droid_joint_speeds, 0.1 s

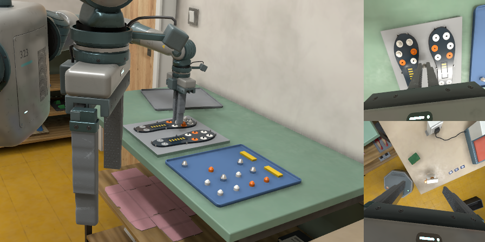R joints 4 125 3 122 -56 78 -152, 393 -455 321, 0 0 -100, 0 -100 0, 128. L joints 68 82 -76 116 -96 84 -112, 452 499 60, -1 0 -100, 56 -83 0, 15. Torso joints 721. Base. Camera 503 -920 595, -2 93 -36, 100 5 7

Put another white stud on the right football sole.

[-0.01, 0.00, 0.00, -0.01, 0.00, 0.00, 0.00, 0.00, -0.06, 0.04, 0.01, -0.08, 0.00, -0.06, -0.11, 1.00, 0.000, 0.000, 0.000, 0.00]
